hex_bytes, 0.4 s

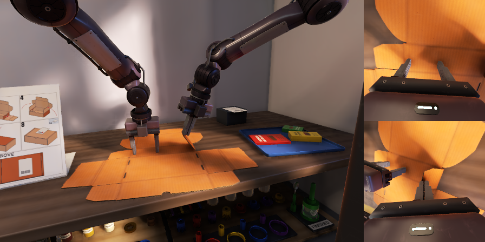R 5 220 680, -37 93 7, 83 30 46, 2. L -145 277 665, -2 99 17, 99 0 12, 70. Base. Camera 293, -1 26 97, 100 5 0

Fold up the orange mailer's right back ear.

83377D6DD7F375846B5BC86E7BD5D27FC7F4803BA5800800800
